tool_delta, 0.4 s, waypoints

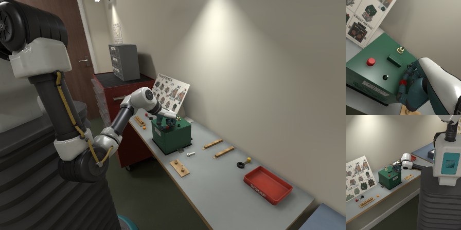R -36 410 671, 4 100 1, 86 -3 51, 4, tips 18 33 106, 18 59 108, 7 45 63, -10 42 56, -22 42 51. Base. Camera 1333, -1 44 90, 100 3 0

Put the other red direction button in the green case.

R501501495500500500508t500494501i500505500m500500500r500500500l500500500 B500500500
